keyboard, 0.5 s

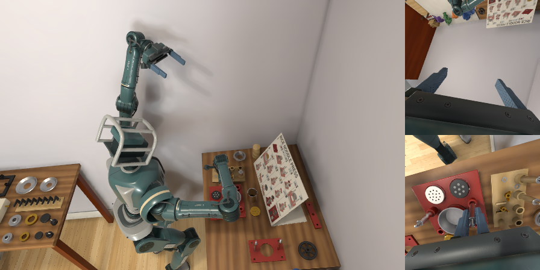R -18 1324 840, 0 100 0, -3 0 100, 15. L -182 616 947, 74 39 -55, 56 10 82, 110. Base. Camera 2212, -8 73 67, 99 10 0

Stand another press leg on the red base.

R> d1 f21 s1 x15
